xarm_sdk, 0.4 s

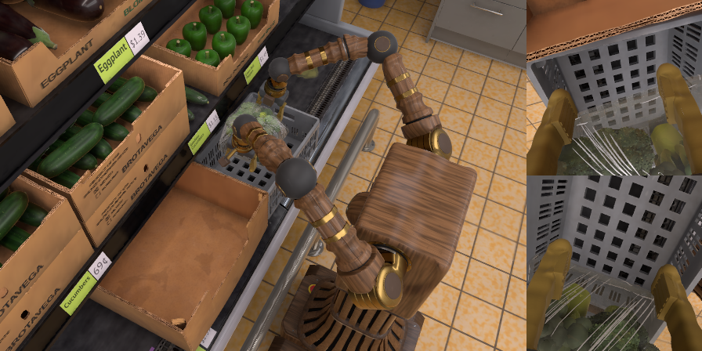R 556 -244 305, 15 -2 -99, -99 0 -15, 70. L 542 -26 298, 15 -14 -98, 99 4 14, 70. Camera 112 780 1493, 23 -54 -81, -89 -45 4
right.set_servo_cartesian([555.8, -244.2, 305.1, -171.4, -0.9, -90.2])
right.set_gripper_position(597)
left.set_servo_cartesian([542.3, -26.3, 298.5, 171.8, 8.5, 91.1])
left.set_gripper_position(596)

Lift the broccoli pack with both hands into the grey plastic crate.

right.set_servo_cartesian([563.6, -315.4, 240.9, -171.8, 0.4, -89.6])
left.set_servo_cartesian([547.3, -117.8, 234.0, 171.7, 10.0, 90.0])
left.set_gripper_position(593)
